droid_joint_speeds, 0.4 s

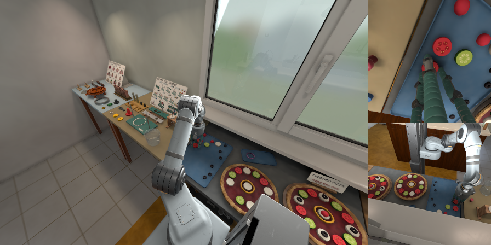R joints 21 47 49 87 -14 52 -63, 362 -454 19, 0 0 -100, -33 -94 0, 42. Torso joints 736. Base. Camera -4 104 762, 51 -59 -63, -76 -65 0

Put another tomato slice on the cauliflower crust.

[-0.02, 0.11, -0.28, 0.13, -0.05, 0.18, 0.20, 0.68, 0.000, 0.000, 0.000, 0.000]
